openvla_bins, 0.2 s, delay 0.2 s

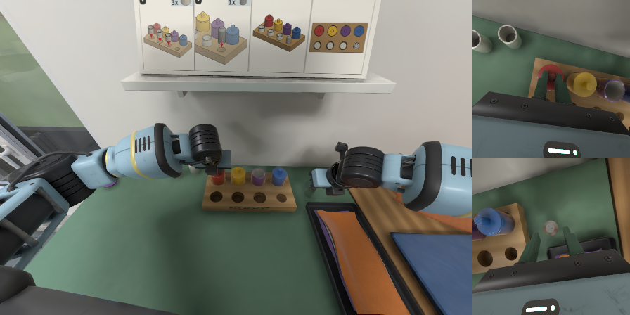R 273 93 534, 1 34 94, 100 2 -2, 46. L -70 39 566, 1 34 94, 100 2 -2, 15. Base. Head 8 42. Camera 507, 0 -74 -67

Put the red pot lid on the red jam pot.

128 128 128 128 128 128 106 128 128 128 128 128 128 69 128 128 128 128 128
